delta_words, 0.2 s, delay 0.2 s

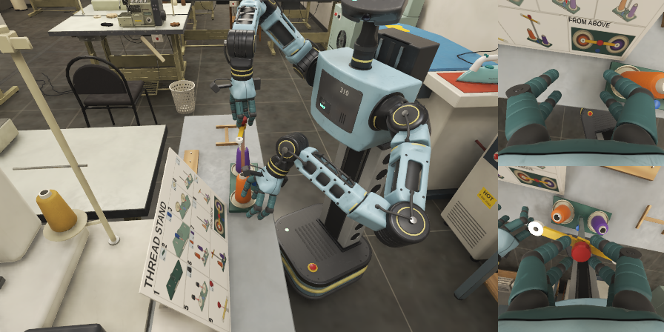R -17 457 748, 0 100 -1, -29 1 96, 25, tips 18 -21 131, 19 20 131, -19 19 132, -19 -21 131. L 14 623 547, -44 89 -9, -21 -1 98, 61, tips 19 39 131, 19 -39 131, -19 -39 131, -19 39 131. Base. Camera 754, 0 66 76, 100 -1 0

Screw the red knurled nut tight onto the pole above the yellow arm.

R right 0 ccw 28 close 11t500507500i500494500m500494500r500506500 L right 0 open 1i500499500m500500500r500500500 B500500500
